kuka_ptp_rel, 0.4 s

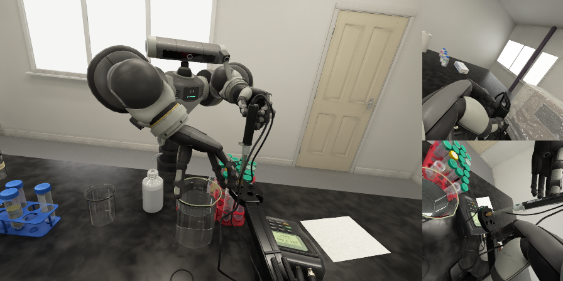R joints -58 138 62 34 147 -71 -99, 749 -404 260, 41 -11 -91, 26 97 0, 80, tips 13 -8 104, 17 83 106, 3 86 106, -10 86 102, -24 85 87. L joints 113 -18 -84 47 30 -50 145, 744 -291 381, 51 -81 -30, -85 -52 -2, 11, tips 13 -28 104, 17 -53 105, 4 -51 104, -11 -47 102, -23 -49 92. Torso joints 236. Camera 974 -623 475, -66 66 -37, 67 73 10

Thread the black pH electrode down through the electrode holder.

R: PTP_REL {A1 0.02, A2 -0.02, A3 -0.01, A4 0.05, A5 -0.01, A6 0.02, A7 0.01}
R: GRIP(80.6)
L: PTP_REL {A1 -1.00, A2 0.29, A3 -0.31, A4 0.86, A5 -1.33, A6 -0.09, A7 1.03}
L: GRIP(0.2)
L: SET_thumb({thumb_x -1.5, thumb_y 1.2, thumb_z 0.7})
